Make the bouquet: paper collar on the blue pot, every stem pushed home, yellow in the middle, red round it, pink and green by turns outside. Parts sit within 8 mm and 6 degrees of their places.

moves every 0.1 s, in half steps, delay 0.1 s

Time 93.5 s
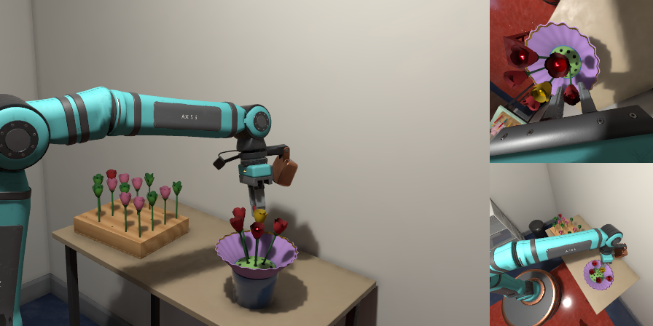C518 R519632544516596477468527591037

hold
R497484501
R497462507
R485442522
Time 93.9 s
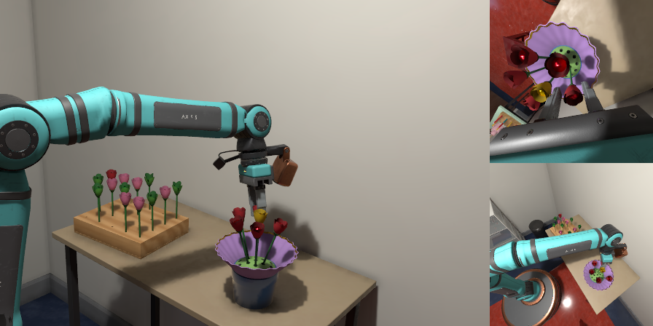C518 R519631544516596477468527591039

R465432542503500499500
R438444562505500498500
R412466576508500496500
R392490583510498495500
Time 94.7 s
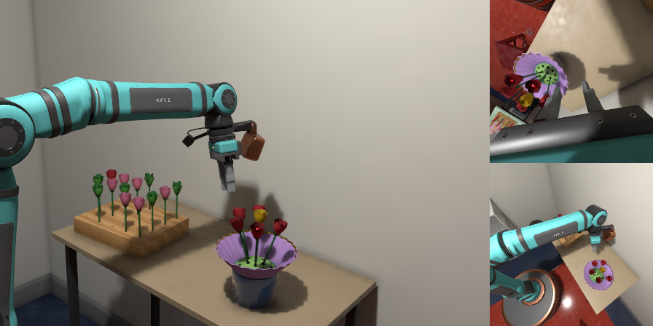C518 R496623564520597483468522592039

R377514590512500496500
R377514590512500496500
R377514589512500496500
R377512589512498496500
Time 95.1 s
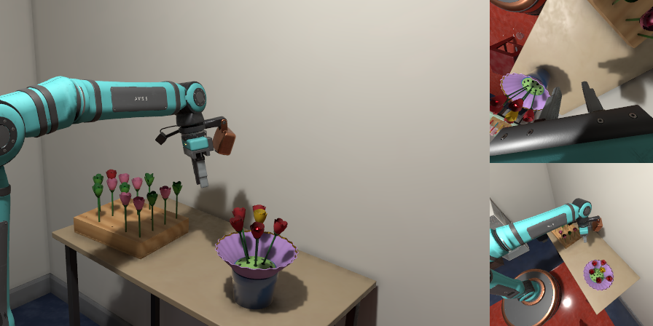C518 R478626577522597489468518593039

R377512589512498496500
R377514589510498496500
R378514589510500496500
R377514590512500496500
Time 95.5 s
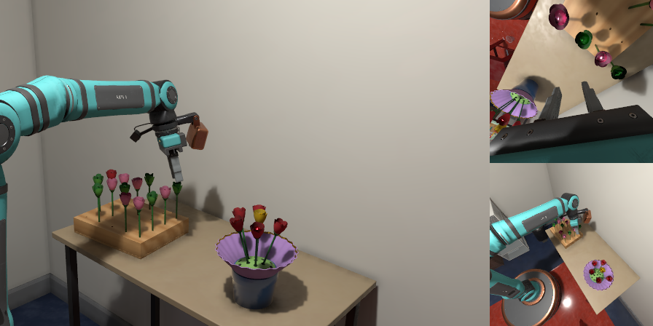C518 R460628591525597494468514594039

R379514591512500496500
R378514591512498496500
R378514590513498495500
R378514590510498496500
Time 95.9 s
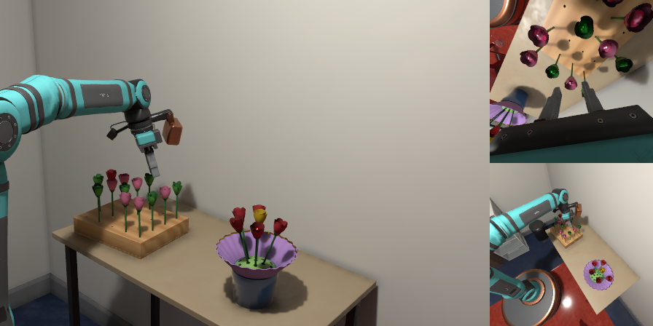C518 R442630605528596500468509594039

R378514587510500496500
R380512588512500497500
R379512589512500497500
R385512583512498497500
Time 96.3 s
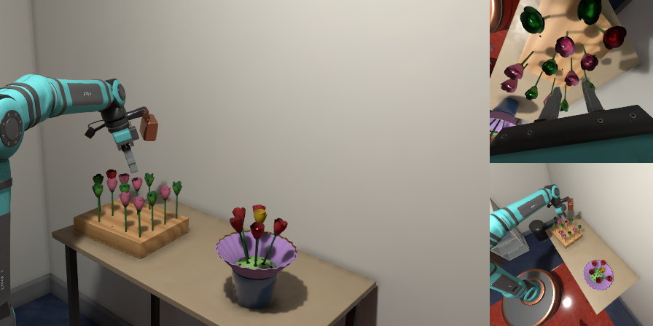C518 R423632618530595505468505595039

R397510575511498496500
R420510558
R447504540505500498500
R470502522
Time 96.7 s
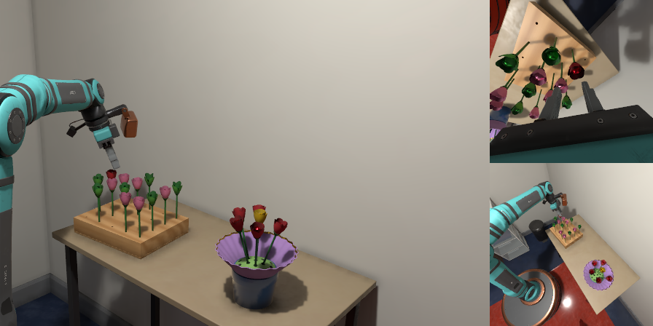C518 R408634630533594510467501595039

hold
hold
hold
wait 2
R502496496
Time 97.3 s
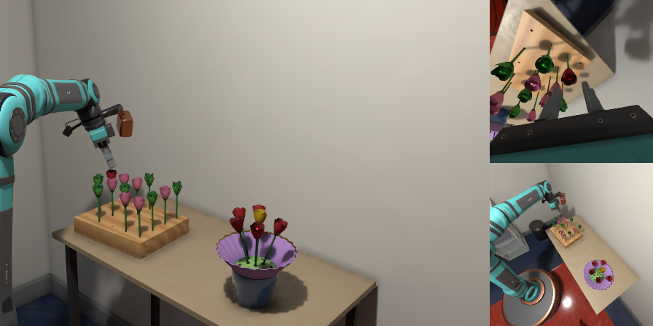C518 R405635632533594511468500595039

R504496495
hold
hold
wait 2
R502514496500500500497
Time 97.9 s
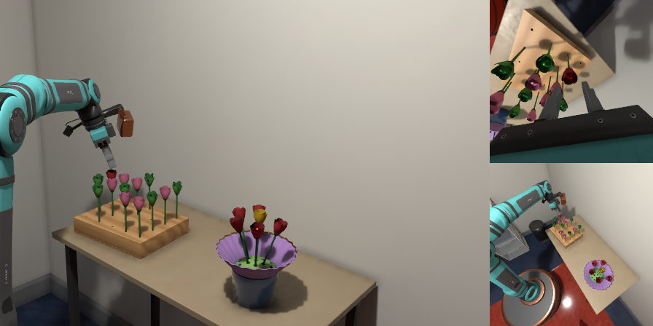C518 R406635632532594511468500595039

R502534496
R502554496
R502562496
R501552498
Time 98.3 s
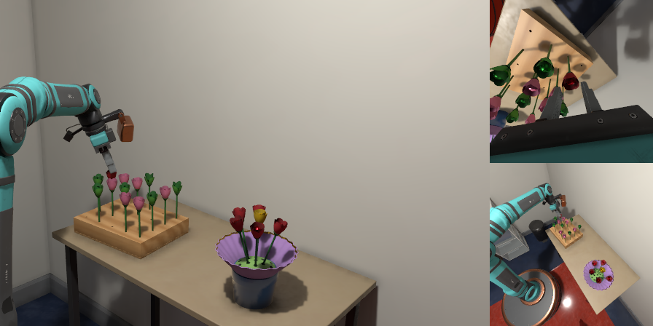C518 R406640632533594511468500595036

R502536496
R501518498
hold
hold
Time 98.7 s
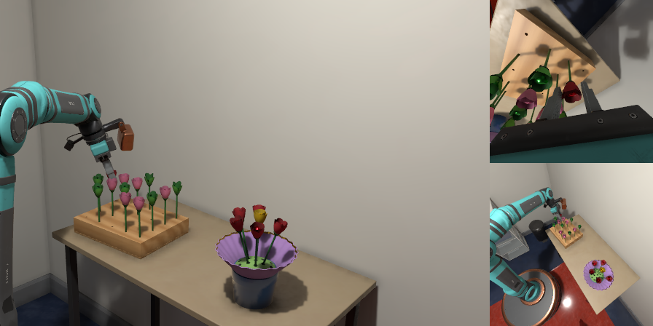C518 R406646632533594511468500595036

R501498498502500501497
hold
R501498498502500501497
R501498498500500500500
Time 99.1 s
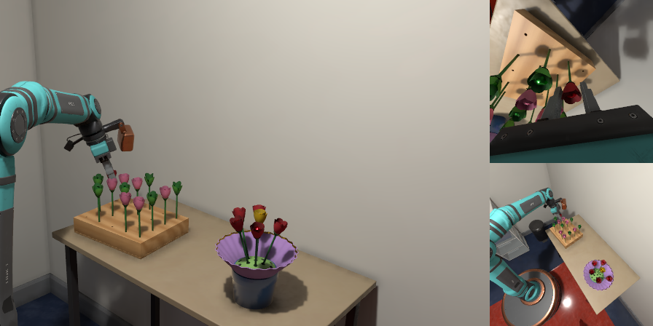C518 R406646632532594511468500595033

R501494498
R501472498500500500497
R502442496
R502404496
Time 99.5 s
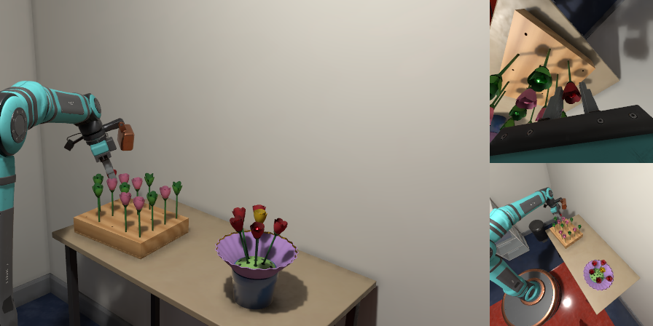C518 R406645632532594511468500595030

R502372496500500500497
R502354496
R504344495
R515344487500500500497
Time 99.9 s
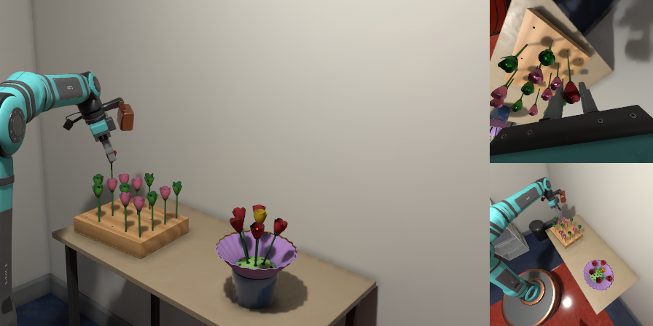C518 R406627632532594511468500595029

R529346480499500502500
R548356467
R566368455498500504497
R588390441498500504500
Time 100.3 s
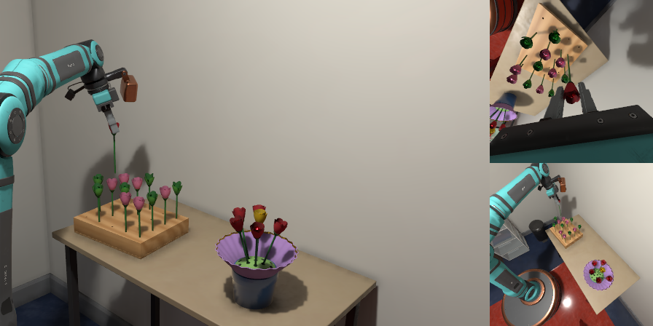C518 R410604629532594511468500595027

R604410431498500505500
R618434424496500505500
R625452418495500506497
R629468417495500506500
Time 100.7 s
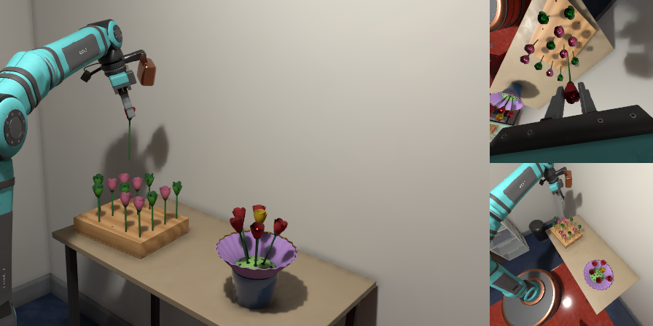C518 R426591619529595510467500595026

R630478413
R630482413498500505500
R630484413498500506500
R631484413495500507500
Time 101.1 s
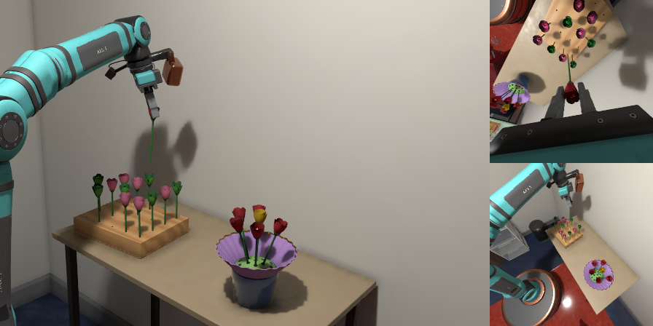C518 R445587607525596508467501594025

R631484413495500507500
R630484414496500505500
R630484414496502505500
R630484414496502505500
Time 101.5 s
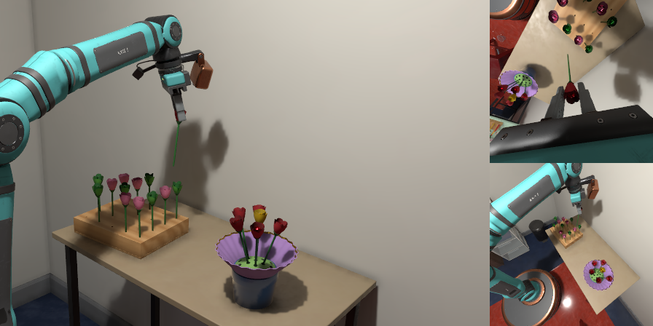C518 R465585594522597506467502594025

R630484413496500505500
R630484415496500505500
R630484415496500505500
R630486415495500507500
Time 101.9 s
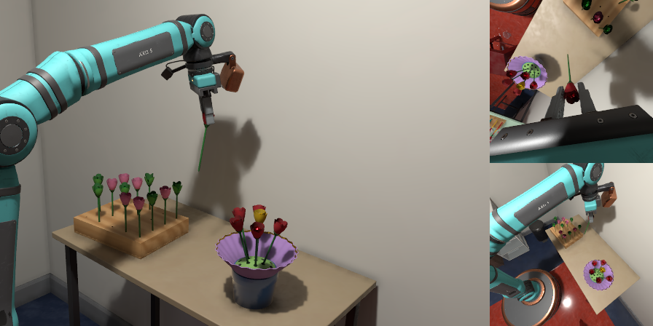C518 R485583581519598504467502594025

R630486414495500507500
R629484414495500507500
R629484414496500505500
R629488413496500505500
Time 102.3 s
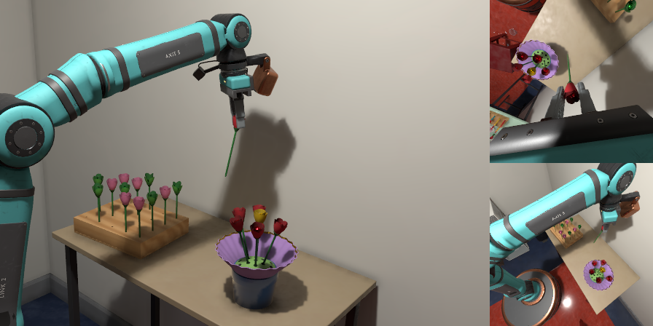C518 R505581568514599502467503594025

R627496412496500505500
R623512411496500505500
R613534409496500505500
R593566414496500505500
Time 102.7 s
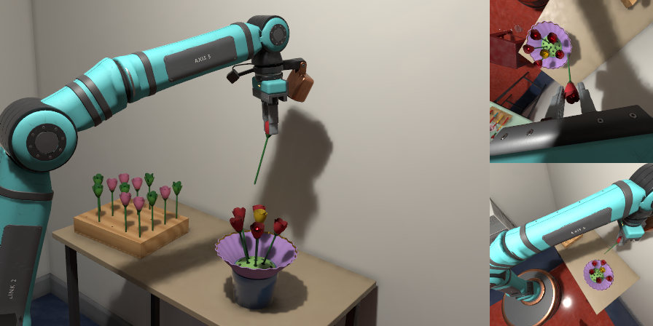C518 R525582555511599500467504594025

R569594420496500505500
R539620436
R514632447
R493628463
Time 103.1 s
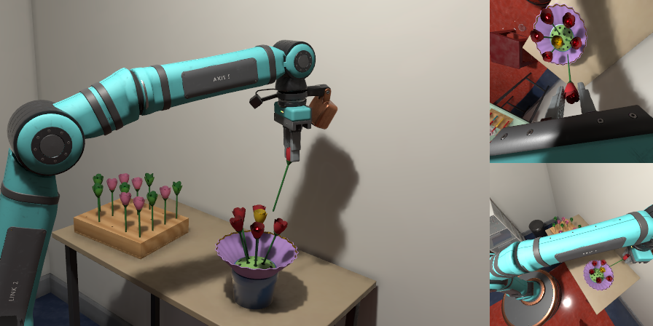C518 R536596544508600499467504594025

R480612473
R480580484
R486550491
R491524495
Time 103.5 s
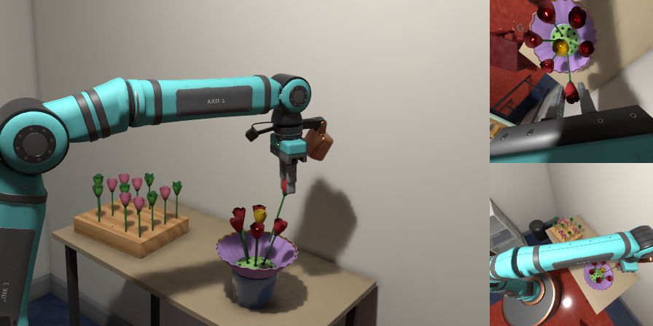C518 R534613540509600498467505594025

hold
hold
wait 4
R496496500
R493496502
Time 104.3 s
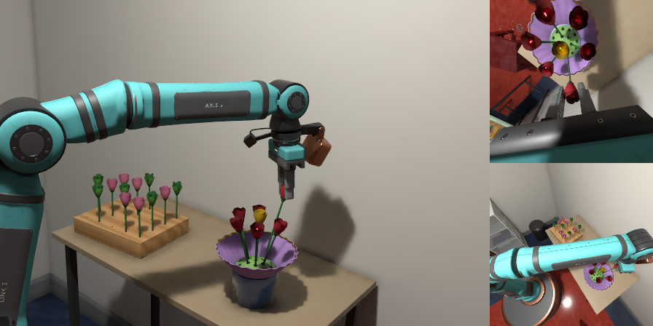C518 R534615540509600498467505594025

hold
hold
hold
hold
R495510496
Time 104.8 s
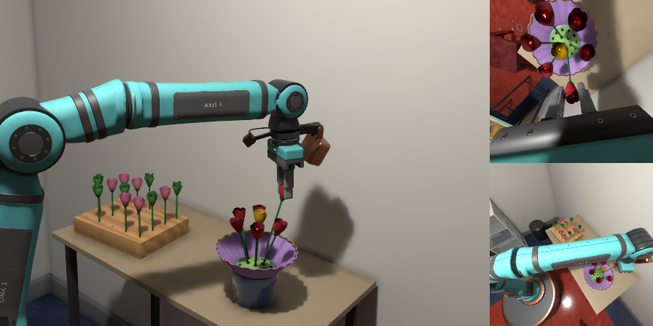C518 R533615540509600498467505594025

R492524493
R490538492
R488544491
R486546492
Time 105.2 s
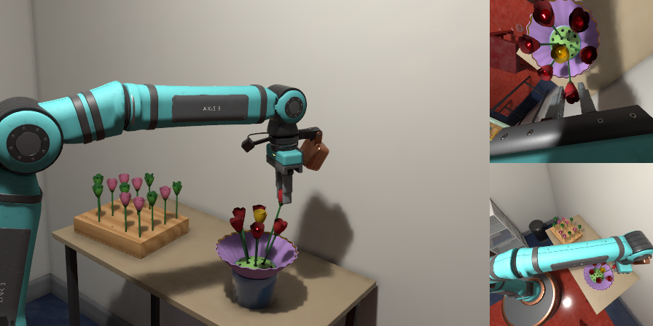C518 R533619539509600498467505594025

R486548492
R484550492
R484550492
R486542492
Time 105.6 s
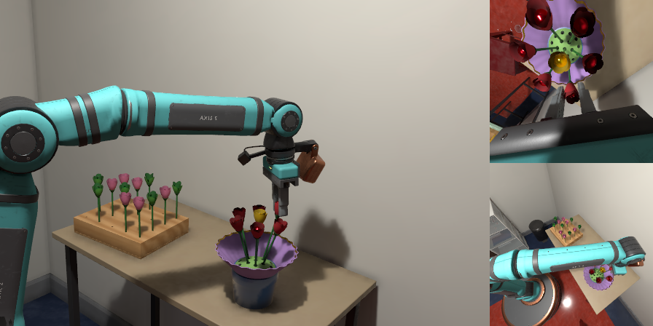C518 R531627538509600498467505594025

R489530494
hold
hold
hold
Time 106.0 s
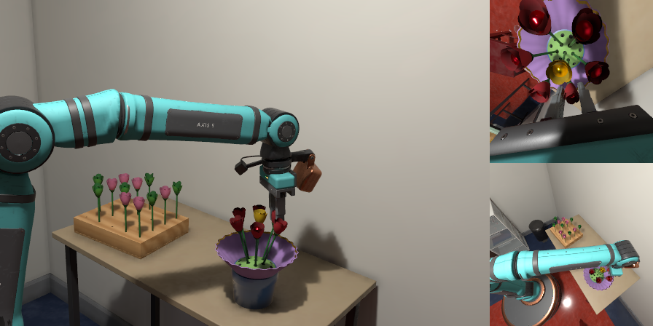C518 R529631537509600498467505594025

R498500499499500502500
hold
hold
hold
R498500499500500500514
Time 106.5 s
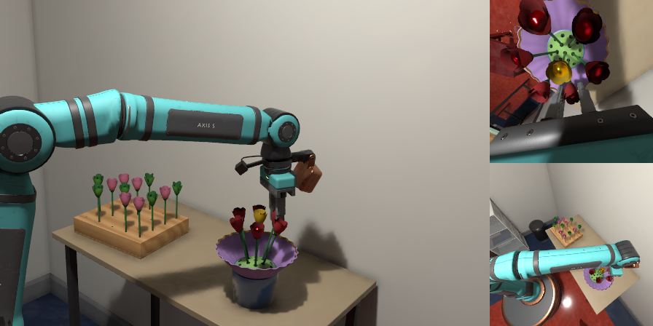C518 R530632537508600498467505594025

hold
hold
hold
R498492499
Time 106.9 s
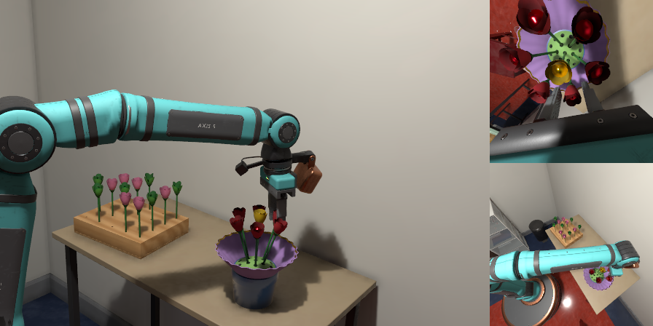C518 R530632538508600498467505594039

R502474501
R504450506
R490430520503498499500
R467422537503498497500
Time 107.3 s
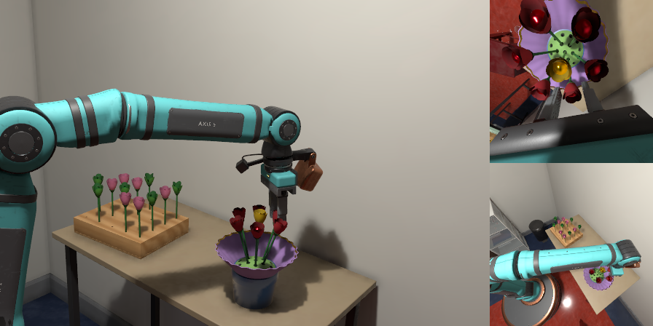C518 R530630538508600498467505594039

R431434553505496493500
R402452565505494491500
R382470572506494490500
R375480575506492490500
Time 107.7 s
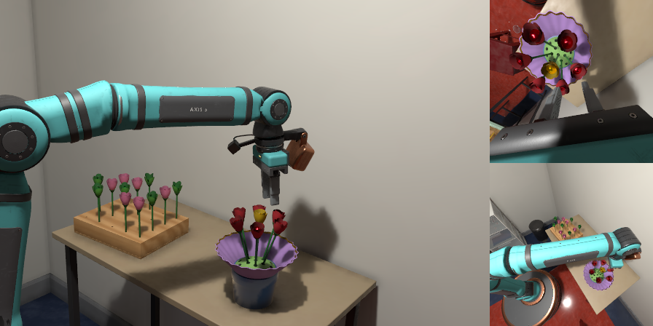C518 R523620544511599500465504594039

R371486574506494490500
R372490575508492491500
R372498576509492491500
R371504575508492493500
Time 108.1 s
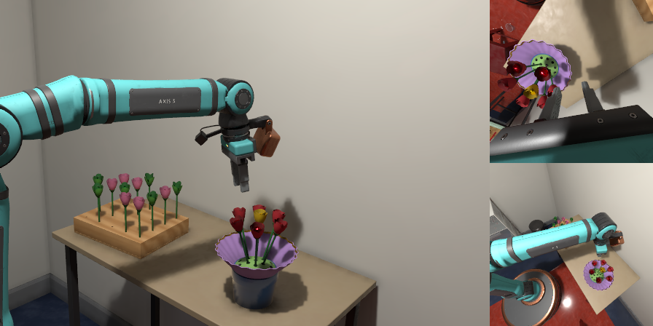C518 R504617556516599503462503593039

R372512576506494492500
R373520575506494492500
R374528575507494490500
R374534572507492490500
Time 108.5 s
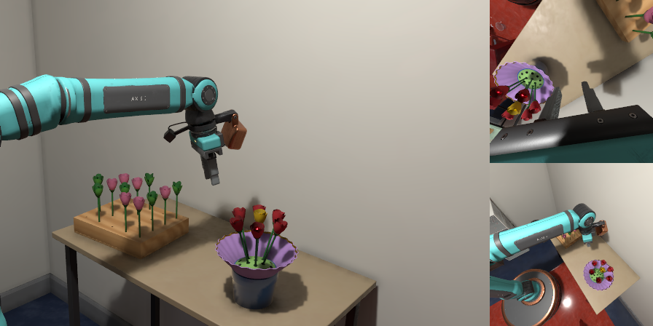C518 R485619568521598507459502591039

R377542572507492490500
R379544570507492492500
R380550571507494492500
R382550569507494492500
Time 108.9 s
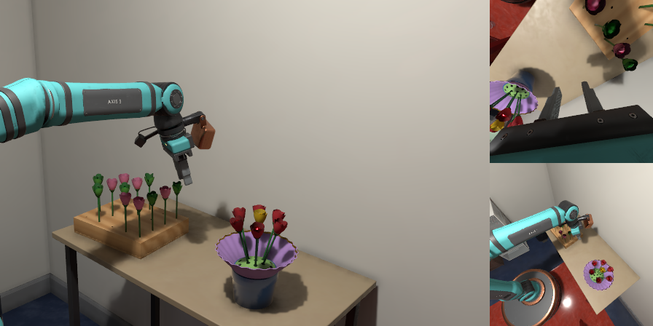C518 R467625579526596511456502590039

R393546563507494493500
R407538555506494494500
R433526538
R457516525
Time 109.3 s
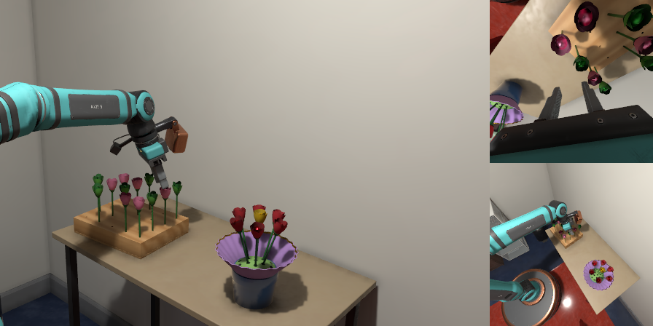C518 R450632589529594515453501588039

R478508512503498499500
R491502503
hold
hold
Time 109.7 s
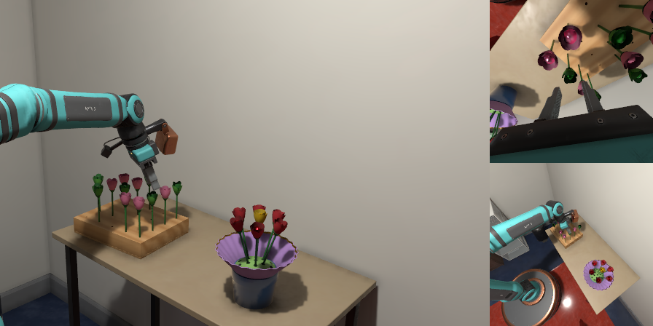C518 R445634592530594516452500588039

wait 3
R501498498
hold
hold
R499516497500500500497
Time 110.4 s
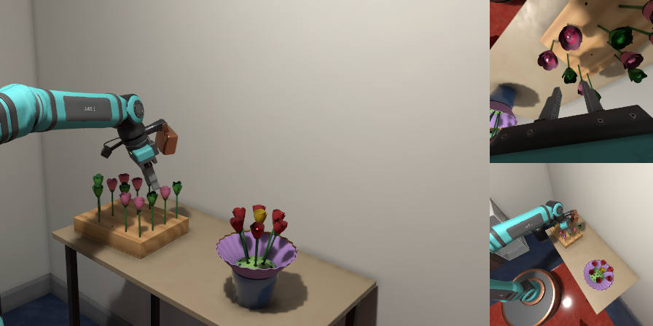C518 R445635592530594517452500588039

R499534497
R501556496
R501564498
R501554498
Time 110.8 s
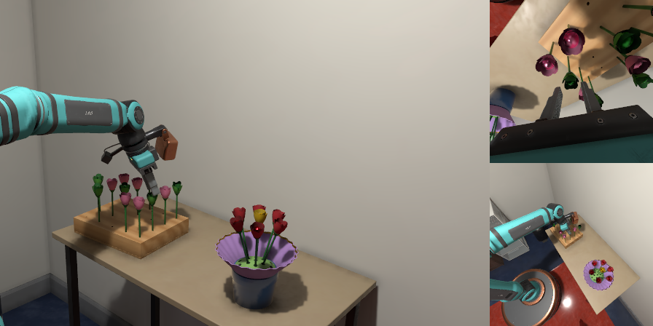C518 R445640592530594516452500588036

R501538498
hold
hold
hold
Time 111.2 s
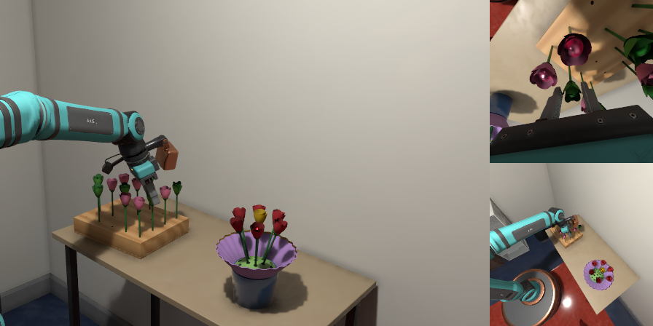C518 R445646592530594517452500588036

R498498499500500500497
hold
R498498499500500500497
R499498497
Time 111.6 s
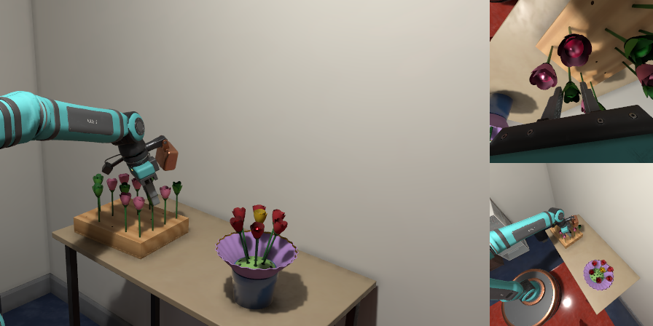C518 R445646592530594516452500588032

R499494497500500500497
R499472497
R499444497
R498404499500500500497
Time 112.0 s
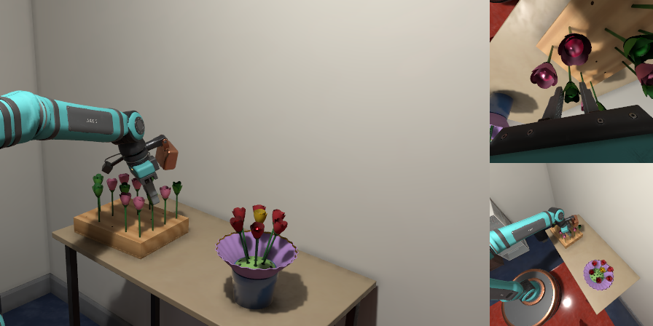C518 R445645592530594516452500588031

R501374498
R511356495
R525356488501500503500
R559382475499500509497
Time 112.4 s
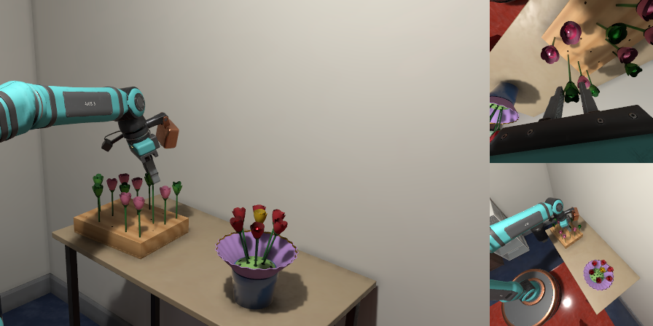C518 R446627592530594516452500588029

R592412461496500512500
R620440452497502515500
R635456447496500517500
R639464443496500517497
